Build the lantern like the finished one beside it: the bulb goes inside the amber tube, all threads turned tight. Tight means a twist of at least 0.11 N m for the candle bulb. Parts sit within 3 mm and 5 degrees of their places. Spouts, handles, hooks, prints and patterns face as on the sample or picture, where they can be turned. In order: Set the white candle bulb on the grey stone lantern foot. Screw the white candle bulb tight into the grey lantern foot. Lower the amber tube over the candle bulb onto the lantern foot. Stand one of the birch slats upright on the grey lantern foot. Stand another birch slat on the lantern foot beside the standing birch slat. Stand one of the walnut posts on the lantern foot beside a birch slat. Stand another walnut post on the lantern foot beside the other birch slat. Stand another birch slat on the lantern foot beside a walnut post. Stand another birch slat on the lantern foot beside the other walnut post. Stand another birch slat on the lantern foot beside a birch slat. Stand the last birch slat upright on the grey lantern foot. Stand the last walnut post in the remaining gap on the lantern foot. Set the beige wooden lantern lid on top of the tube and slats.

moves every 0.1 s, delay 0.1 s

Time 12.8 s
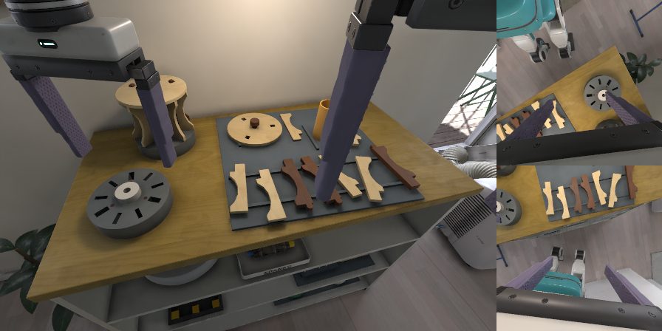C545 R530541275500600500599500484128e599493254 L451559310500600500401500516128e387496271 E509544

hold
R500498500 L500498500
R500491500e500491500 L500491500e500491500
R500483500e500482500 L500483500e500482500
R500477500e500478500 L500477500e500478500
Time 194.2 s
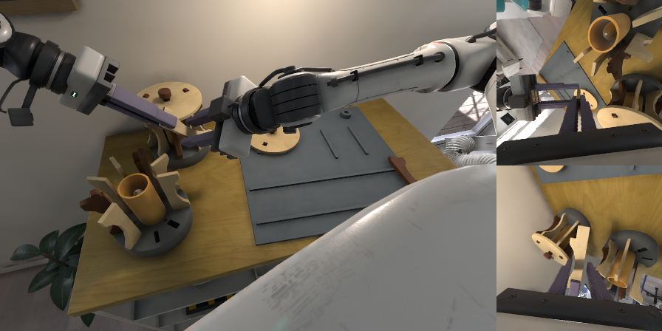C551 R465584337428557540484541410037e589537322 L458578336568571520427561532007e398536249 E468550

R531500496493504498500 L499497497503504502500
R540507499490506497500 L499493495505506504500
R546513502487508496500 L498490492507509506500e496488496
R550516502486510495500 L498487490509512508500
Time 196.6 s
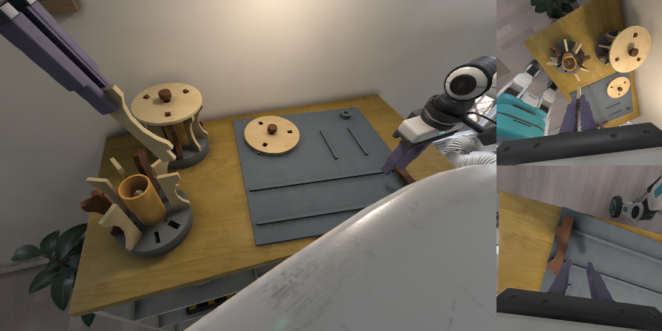C551 R598621341503600505405505470037e625531273 L451548309529595509515486598007e397511242 E468550

R524506500498507495500 L497501489503517507500e500495498
R512503500500504497500 L497501488502518507500e500494497
R505501500 L496500488502518507500
R501500501500500499500 L496500489502518506500
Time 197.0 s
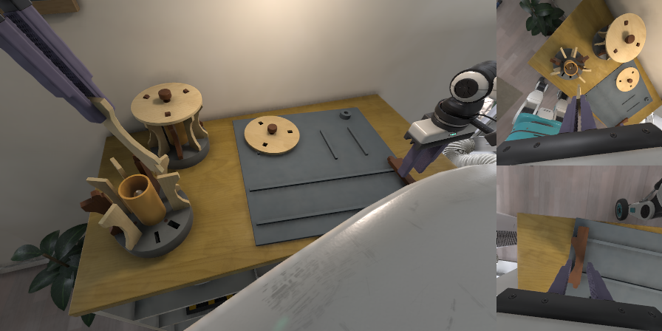C551 R608624341510599502403510479037e625531273 L449548304521598506543486589007e397509242 E468550

L496501489501517506500
L497507489501517506500
L498514489501518506500
L497522490500518506500
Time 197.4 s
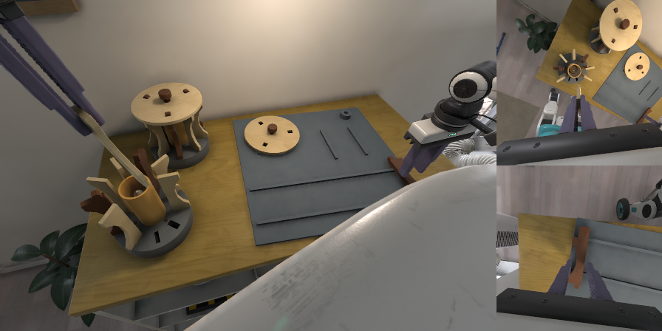C551 R608623341510599502403511479037e625531274 L447550299513599504566489574007e396510241 E468550

L497530492499518506500e496510501
L497535495499518506500
L498537497499517505500
L499538498500513504500
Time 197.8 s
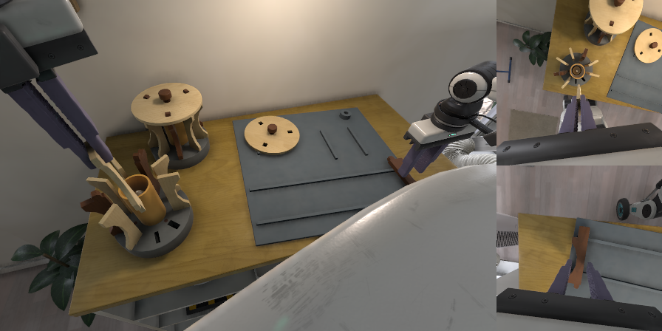C551 R608624341510599502403511479037e625531274 L446564296504600500585496553007e394517243 E468550

L499538499500509503500
L499534500500506502500e497513501
L500529500
L500520500
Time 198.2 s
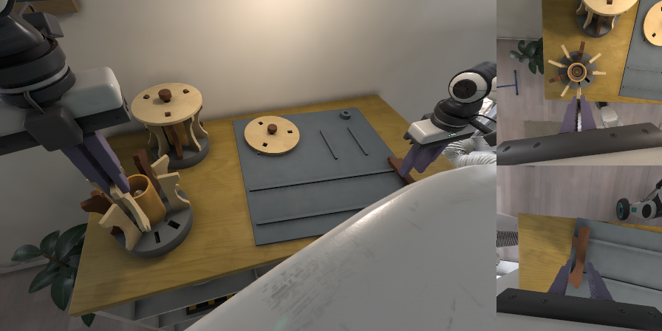C551 R608624341510599502403511479037e625531274 L446580296500600500591500541007e393523243 E468550

L500512500
L500505500
hold
hold
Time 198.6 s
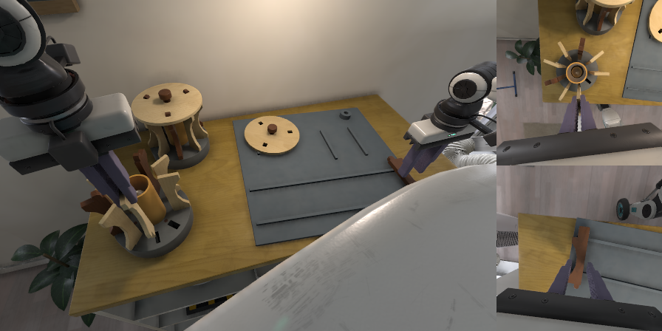C551 R608624341510599502403511479037e625531274 L446585296500600500591500541007e393525243 E468550

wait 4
R500500499
hold
L500500500
hold
hold
R500501499 L500501500
R500503499 L500504500
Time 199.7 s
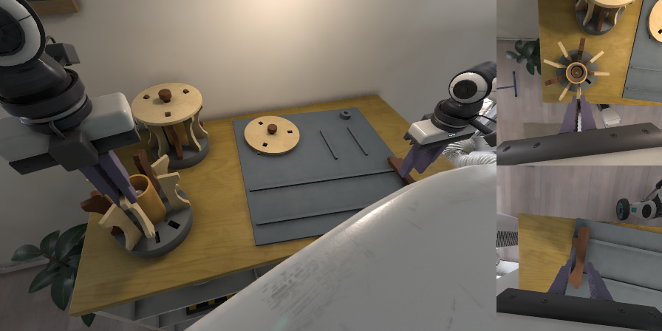C551 R608624341510599502403511479037e625531274 L446585296500600500591500541007e393525243 E468550

R500505500 L500505500
R500505500 L500505500
R500505500 L500506500
R500505499 L499506500
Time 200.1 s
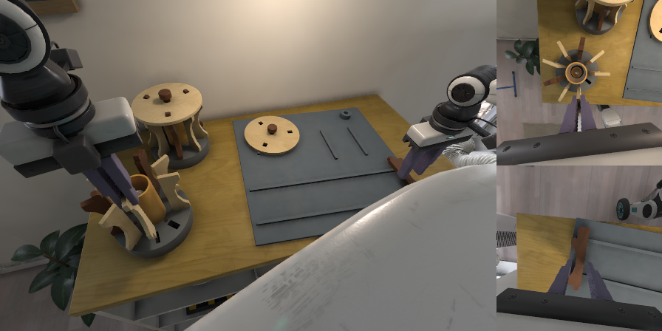C551 R608626341510599502403511479037e625531274 L446587296500600500591500541007e393526243 E468550

R500505499 L499506500
R500505500 L500505500
R500505501 L500505500
R500505500 L500505500
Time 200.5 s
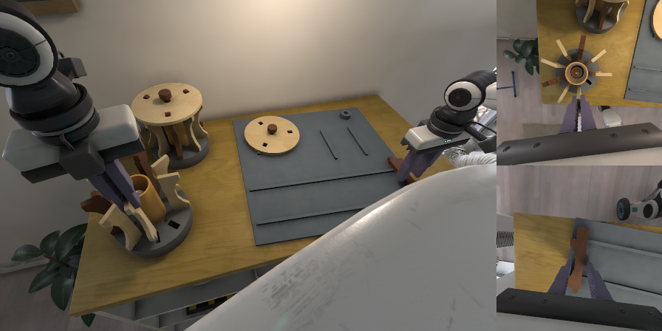C551 R607628341510599502403511479037e625531275 L446589296500600500591500541007e392528243 E468550

R501505500 L500505500
R501505500 L500505500
R500504500 L500506500
L500506500
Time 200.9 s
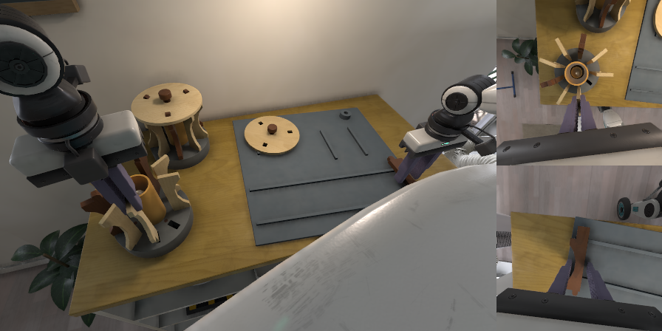C551 R608630341510599502403511479037e624531276 L446592296500600500591500541007e392529243 E468550

L500505500
L500505500
L500506500
L500506500
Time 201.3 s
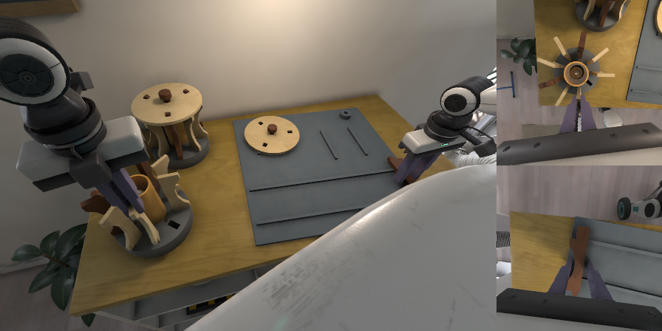C551 R608630341510599502403511479037e624531276 L446594296500600500591500541007e392530244 E468550

L500506500
L500507500
L500507500
L500506500
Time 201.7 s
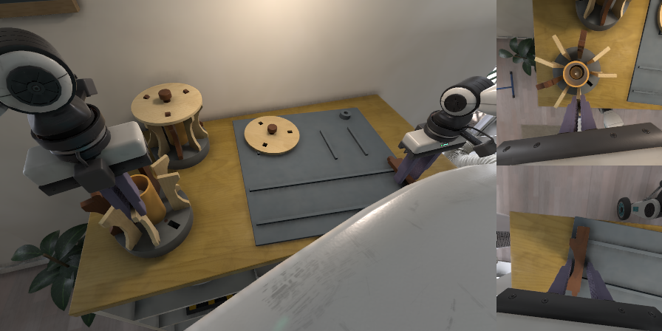C551 R608630341510599502403511479037e624531276 L446597296500600500591500541007e392532244 E468550

L500506500
L500506500
L500506500
L500506500
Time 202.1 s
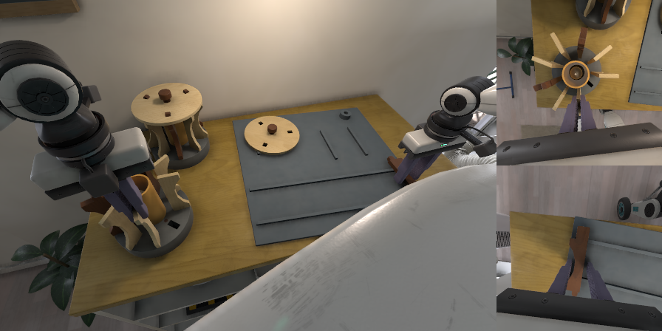C551 R608630341510599502403511479037e624531276 L446599296500600500591500541007e392533244 E468550

L500508500
L500510500
L499511500
L499512500
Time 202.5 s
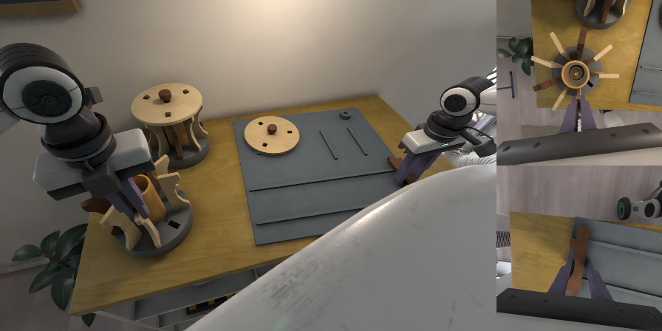C551 R607630341510599503403511479037e624531276 L446599297500600500591500541007e392533244 E468550

hold
L499501501
hold
hold
L500501500
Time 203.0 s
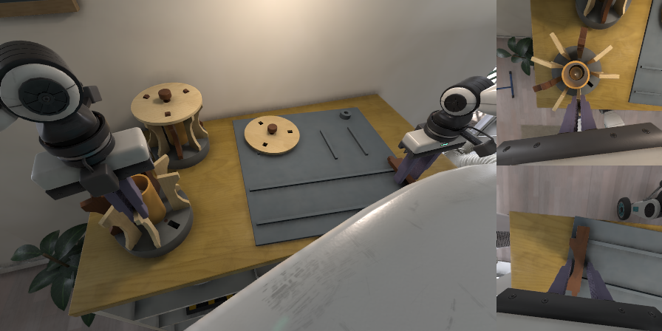C551 R608630341510599502403511479037e624531276 L446599296500600500591500541007e392533244 E468550

hold
hold
L500500500
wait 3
R500500500500500500463 L500500500500500500521
hold
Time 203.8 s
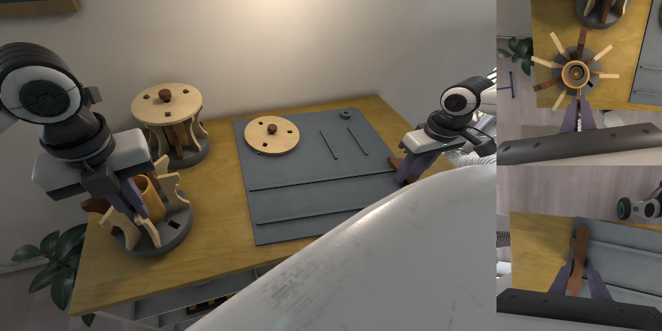C551 R608630341510599502403511479037e624531276 L446599296500600500591500541007e392533244 E468550

hold
hold
hold
hold
hold
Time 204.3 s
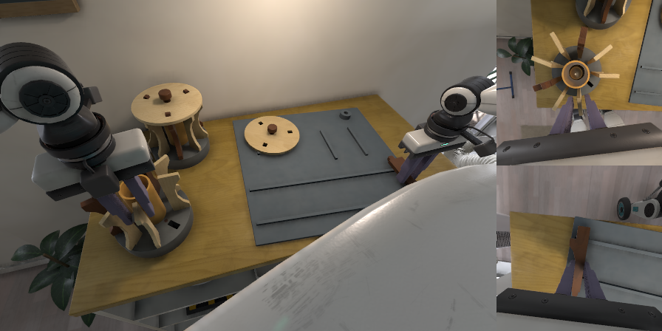C551 R608630341510599502403511479021e625531276 L446599296500600500591500541028e392533244 E468550

R500496500 L500495500
R500490500 L500489500
R496482500500499501500 L500481501500499500500
R490477500501497502500 L500475501500498499500
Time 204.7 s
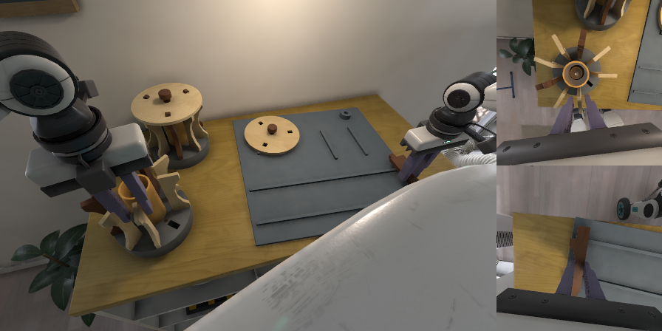C551 R607626341510599503403510479021e625530274 L446594296500600500591500542028e392531244 E468550

R478480499501494504500 L500478503500494498500
R466485499502491506500 L500485505500490497500
R456488500503488507500 L501492507500486496500
R449488500504485509500e501506499 L501495509501484495500
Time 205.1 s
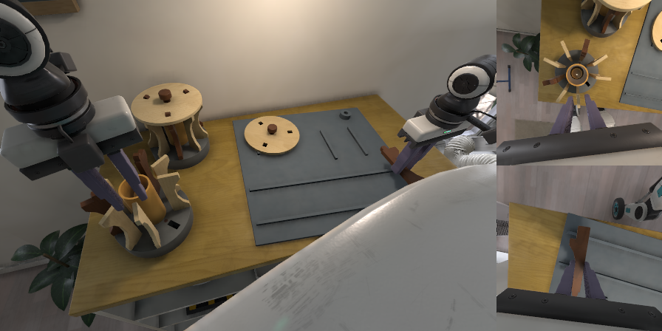C551 R593618341501600507406504466021e625530272 L446587298504600501584496554028e392528243 E468550

R445488499505484509500 L500496510501483494500
R445488499506485509500 L501496509500482494500
R446488499506485509500 L501496509499482494500
R446487499507485509500 L501496510499482494500e498498497
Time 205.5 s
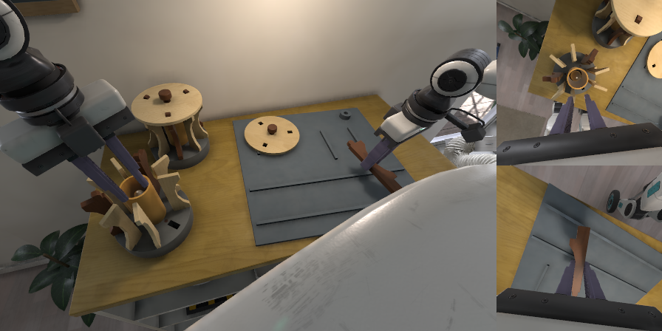C551 R569613340486598514417496445021e625532274 L446585303513599503565489575028e391530243 E468550

R445487499508485509500 L501496510499482494500
R445487499508485508500 L501495509499482494500
R445487499508486508500 L501495510499482493500
R446486499509486508500 L500496510498482493500
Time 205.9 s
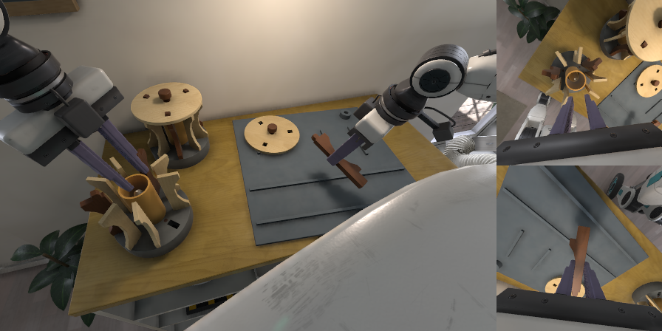C551 R545607340471593521432495427021e623533280 L447582307521598506541486590028e390529242 E468550

R446486499510486507500 L500496509497483494500
R446486499510486507500 L501496509497483494500
R446487499511486507500 L502496510497483493500
R446486499512487507500 L501495510497483493500
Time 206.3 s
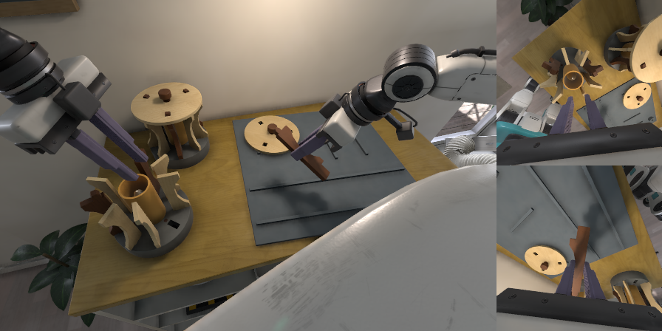C551 R520601339456586527450502414021e618535291 L447580311529595508514487598028e390530242 E468550

R446486499512488507500 L501495509496483493500
R447486499512488506500 L501495509496483493500
R447486498513488506500 L501496510496483493500e499500499
R446485498514488506500 L500496510495483492500e499500499
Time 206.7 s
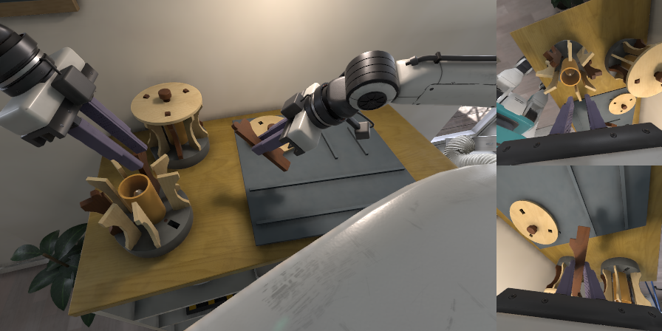C551 R497595339443575533466515407021e609539305 L448579315537592511486494599028e390531242 E468550

R446485498514489505500e469505532 L500495509495484492500
R448486499514490505500e466504530 L501495509494484492500
R452486499514491505500e468507525 L501495509494484492500
R458487499512492504500 L501495509494484492500
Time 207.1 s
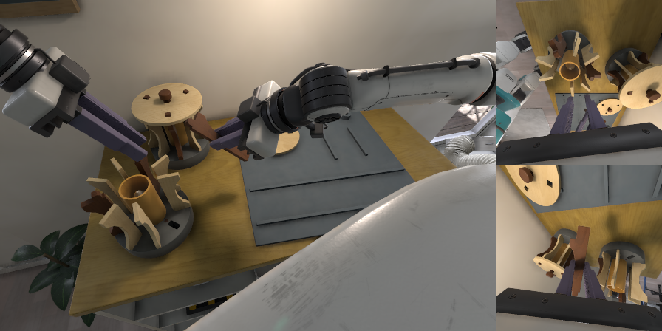C551 R473588338432563538479533408021e594542318 L448577319545588513462506592028e391532242 E468550

R469491499509494503500 L501494510494484493500
R480495500506496502500 L501495510493485492500
R491497500 L501495509492485492500
L500496509492485492500
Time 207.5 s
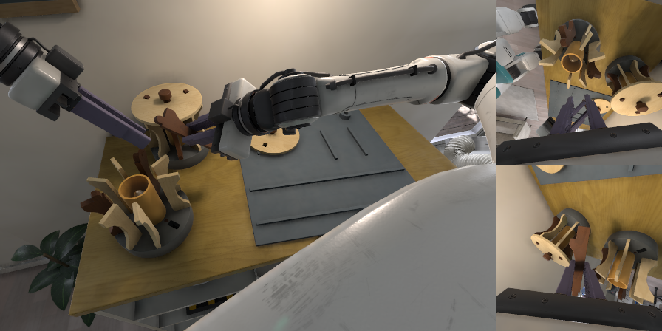C551 R464586338428557539484541410021e586544322 L448574324552584515443521579028e391533243 E468550

L501495509492485492500
L501495509492485491500e501500501
L501495510492486491500e502499502
L500494510492486492500
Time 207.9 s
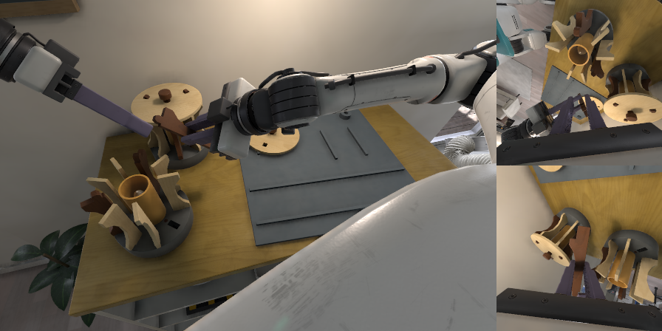C551 R464586338428557539484541410021e586544322 L448572328559579517431539561028e392534244 E468550

L501494509491486492500
L501495509491486491500
L500496509491488492500
L500496507492490493500
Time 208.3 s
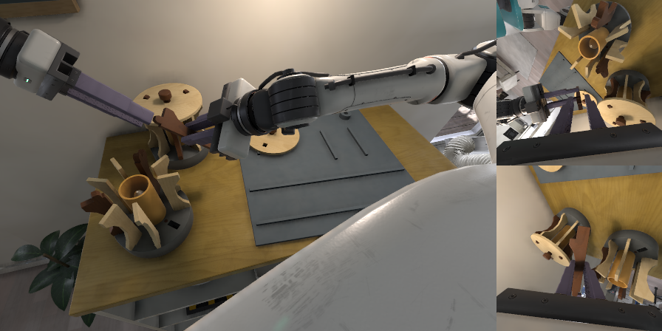C551 R464586338428557539484541410021e586544322 L449570332565573519426555539028e394535246 E468550

L500497505495493495500
L500498503497495497500
hold
hold
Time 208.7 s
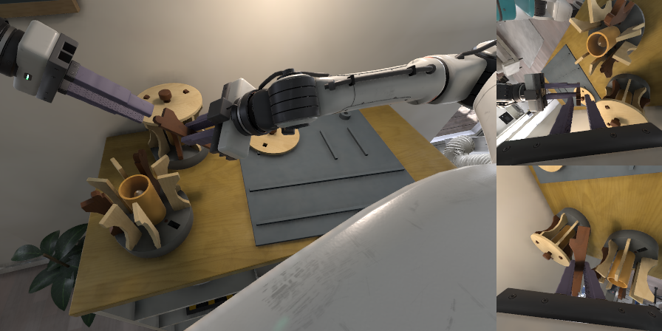C551 R464586338428557539484541410021e586544322 L449569333567571520427561530028e394535246 E468550

L500500500500500500500
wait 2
L500500500501502500500
L501501501503503500500
L504504501505505501500
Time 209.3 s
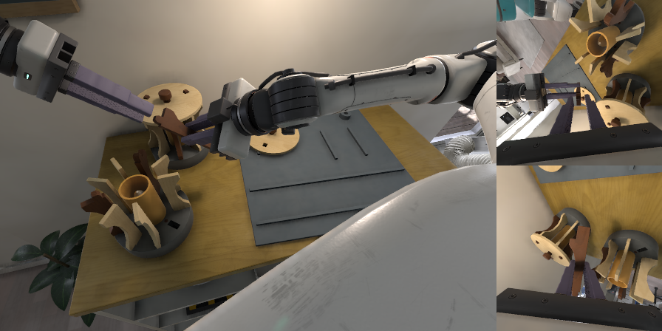C551 R464586338428557539484541410021e586544322 L449569334568571520427560533028e395535247 E468550

L508506501506506502500
L513510503504504501500
L515514505502502500500
L515516505501501500500
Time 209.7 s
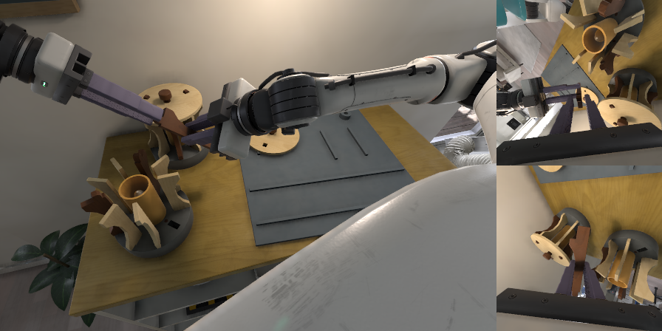C551 R464586338428557539484541410021e586544322 L454574335568570520429557541028e396538248 E468550

L513514504e504503504
L509510502
L505506501
L502503501
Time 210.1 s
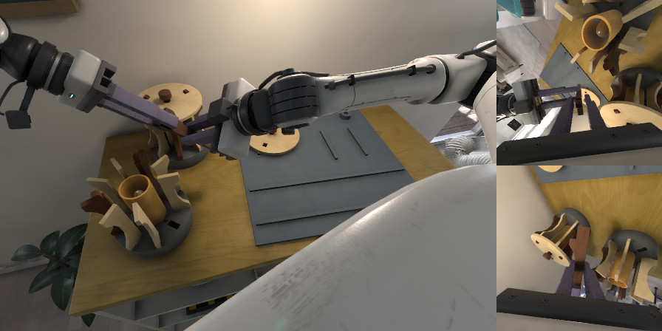C551 R464586338428557539484541410021e586544322 L458578336568570520429557541028e398540249 E468550

hold
L500500500
L500500500500500500472
hold
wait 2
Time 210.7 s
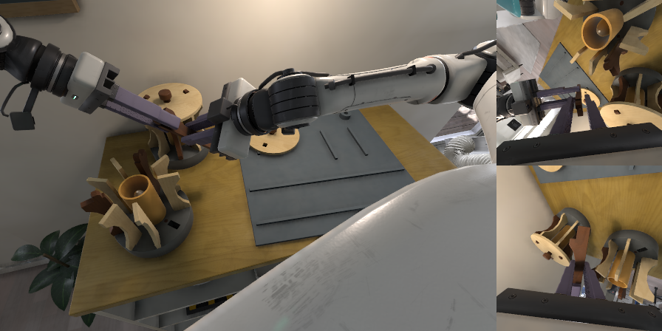C551 R464586338428557539484541410021e586544322 L458578336568570520429557541028e398540249 E468550

hold
hold
R500500500501500500516
hold
hold
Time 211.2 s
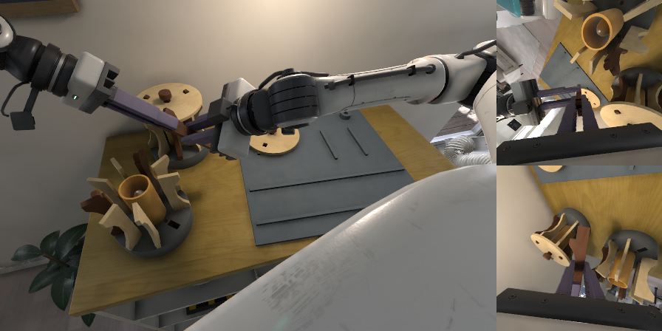C551 R464586338428557540484541410021e586544322 L458578336568570521429557542012e398540249 E468550

hold
hold
hold
R501499500
R504497498
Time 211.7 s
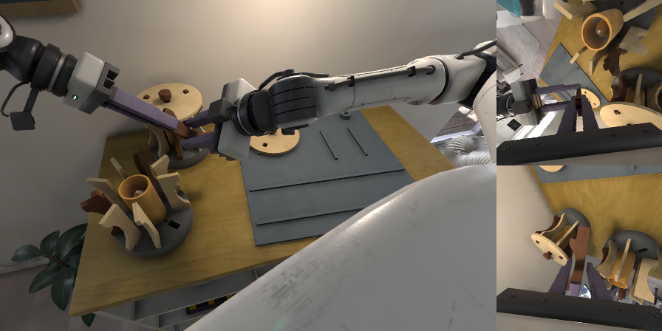C551 R464586338428557540484542411037e586544322 L458578336568570520429557541012e398540249 E468550

R509495497499500500500
R514496500496502499500 L501498498501502501500
R517498505493504498500 L501496496503503503500
R518505512490506497500 L500493494505506506500
